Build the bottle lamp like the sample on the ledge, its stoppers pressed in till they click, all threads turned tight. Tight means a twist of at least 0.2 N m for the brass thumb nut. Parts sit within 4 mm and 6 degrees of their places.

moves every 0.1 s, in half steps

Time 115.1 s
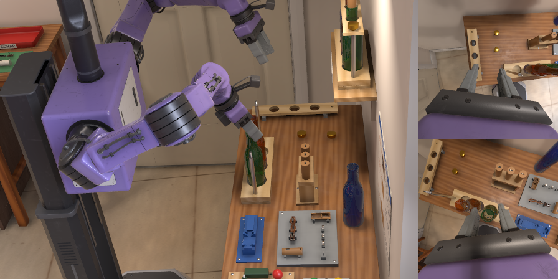C537 R492771621542589517537500407052e453695535 L507761695539591484463499407044e419728752

R522434470500504500500
R550456452500508500500
R575478435500510500500
R592496423500512500500
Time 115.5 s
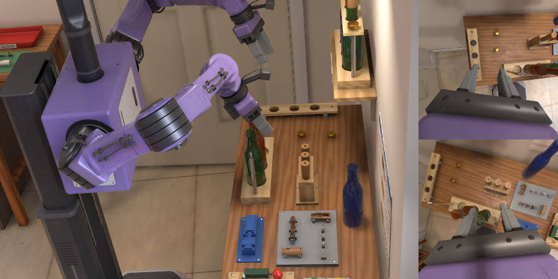C537 R501764613543589515533500406052e449694529 L507761695539591484463499407044e419728752

R600506418500514500500
R604508415500514500500
R604508415500514500500
R604508415501514498500
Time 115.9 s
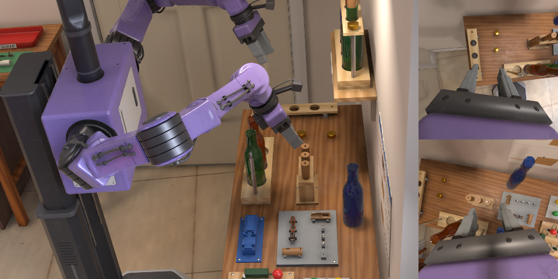C537 R519765598543589512525501403052e450698524 L507761695539591484463499407044e419728752

R604510415499514497500
R606510416499514497500
R600510420498514499500
R594512428500512500500
